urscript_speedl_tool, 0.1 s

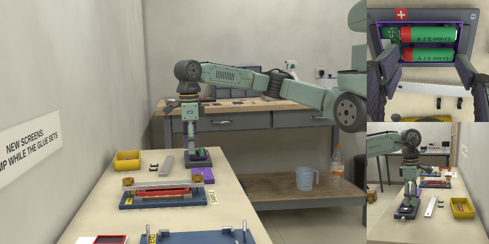R 14 261 1036, 0 100 0, 2 0 -100, 71. Base. Camera 314, -1 17 99, 100 4 0

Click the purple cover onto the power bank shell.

speedl(in_tool([0.000, 0.000, 0.000, 0.00, 0.00, 0.00]), a=5)
rq_move(98)
set_base([0.000, 0.000, 0.00])
